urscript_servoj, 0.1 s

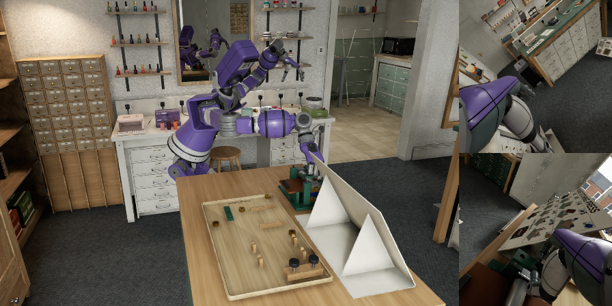R joints 130 58 -96 72 58 -83 76, 618 -482 985, 1 0 -100, 50 -87 0, 9, tips 17 30 107, 18 63 108, 7 44 63, -10 43 56. L joints 148 78 -64 112 85 -114 47, 402 380 1205, 0 0 -100, -94 -34 0, 96, tips 15 12 123, 21 -106 124, 4 -106 125, -13 -107 122. Torso joints 374. Base. Camera 679 -1718 1580, -29 88 -37, 95 30 -2
servoj([2.2606, 1.0047, -1.6781, 1.2520, 1.0182, -1.4428, 1.3235]) # right
rq_move(232) # right
set_thumb([0.017, 0.030, 0.107]) # right
set_index([0.018, 0.063, 0.108]) # right
set_middle([0.007, 0.044, 0.063]) # right
set_ring([-0.010, 0.043, 0.056]) # right
servoj([2.5785, 1.3561, -1.1234, 1.9560, 1.4787, -1.9834, 0.8252]) # left
rq_move(0) # left
set_thumb([0.015, 0.012, 0.123]) # left
set_index([0.021, -0.106, 0.124]) # left
set_middle([0.004, -0.106, 0.125]) # left
set_ring([-0.013, -0.107, 0.122]) # left
set_torso([0.374])
set_base([0.000, 0.000, 0.0000])

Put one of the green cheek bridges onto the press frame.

servoj([2.2561, 1.0055, -1.6777, 1.2528, 1.0167, -1.4393, 1.3254]) # right
rq_move(255) # right
set_thumb([0.018, 0.037, 0.104]) # right
set_index([0.019, 0.055, 0.104]) # right
